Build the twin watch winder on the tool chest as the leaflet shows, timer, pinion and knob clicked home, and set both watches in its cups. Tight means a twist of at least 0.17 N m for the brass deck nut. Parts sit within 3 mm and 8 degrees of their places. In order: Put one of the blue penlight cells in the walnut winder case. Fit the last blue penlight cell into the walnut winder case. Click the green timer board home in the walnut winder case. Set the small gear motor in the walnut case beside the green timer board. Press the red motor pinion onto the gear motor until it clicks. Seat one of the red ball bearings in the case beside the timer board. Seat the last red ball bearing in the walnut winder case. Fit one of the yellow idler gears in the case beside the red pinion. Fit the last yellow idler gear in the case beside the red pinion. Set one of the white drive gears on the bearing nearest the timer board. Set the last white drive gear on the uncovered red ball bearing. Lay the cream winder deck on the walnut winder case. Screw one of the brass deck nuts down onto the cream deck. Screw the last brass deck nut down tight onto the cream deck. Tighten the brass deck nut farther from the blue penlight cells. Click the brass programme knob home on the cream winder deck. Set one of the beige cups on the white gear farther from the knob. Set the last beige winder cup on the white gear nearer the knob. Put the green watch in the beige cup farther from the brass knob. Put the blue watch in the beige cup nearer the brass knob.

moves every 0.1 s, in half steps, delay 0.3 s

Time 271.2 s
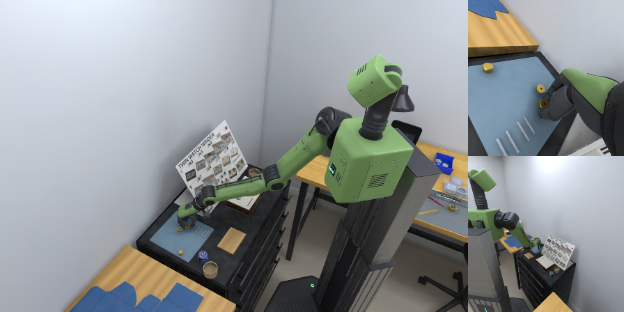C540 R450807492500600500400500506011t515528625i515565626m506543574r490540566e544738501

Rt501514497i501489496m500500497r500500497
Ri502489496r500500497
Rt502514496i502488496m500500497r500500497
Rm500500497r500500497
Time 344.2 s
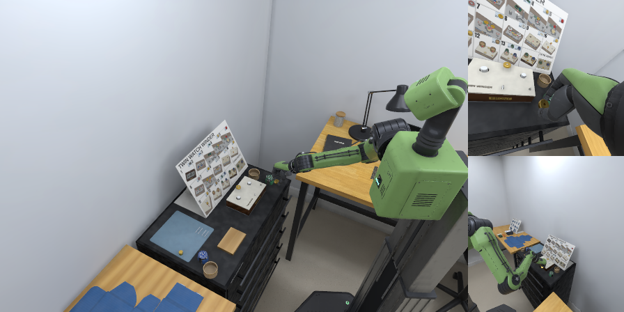C540 R549785541486599497444494583010t515529624i515562625m507545562r490543555e644729534

B530502539
R505498502 B520501526
B510501512
R509498505 B502501497
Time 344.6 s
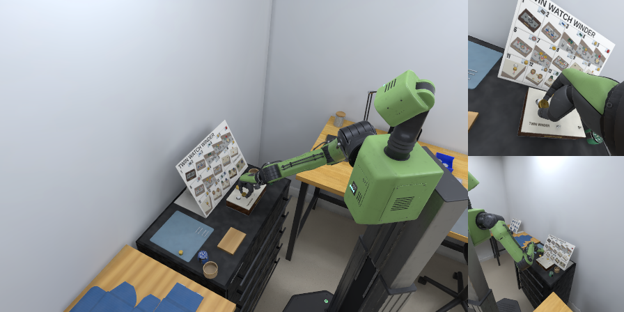C540 R509785518487599495429494570010t515529624i515562625m507545562r490543555e601729529

B500501484
B499501477
B500501482
R497500497
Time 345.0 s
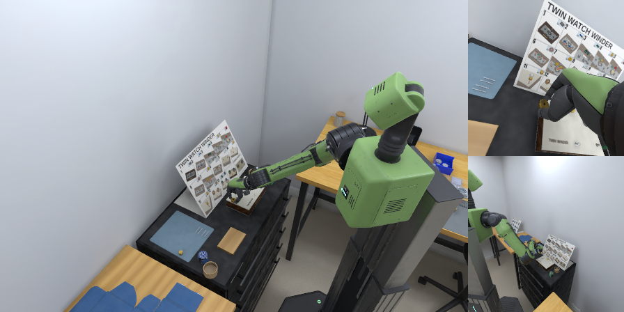C540 R503785514487599495427494568010t515529624i515562625m507545562r490543555e597729529

hold
hold
hold
hold
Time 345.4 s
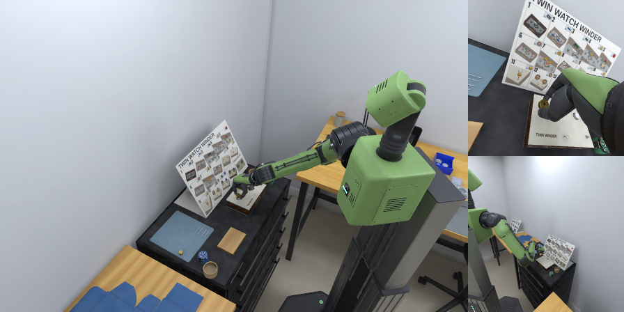C540 R508785520486599495430494571010t515529624i515562625m507545562r490543555e602729530

hold
Rt501513496i502490497
hold
hold
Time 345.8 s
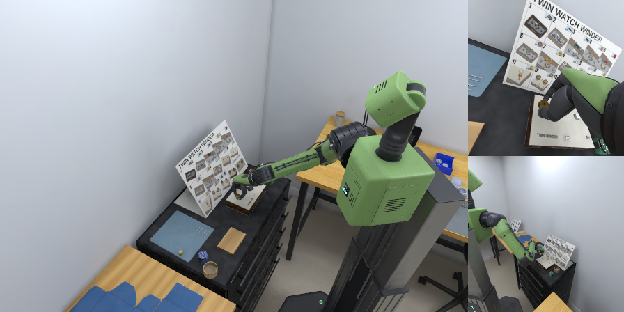C540 R508785520487599495430494571010t515529624i515562625m507545562r490543555e601729530

hold
R516502510501504497500t500511497i501488497 B500500500
R533504520504508494500
R552504532505510491500
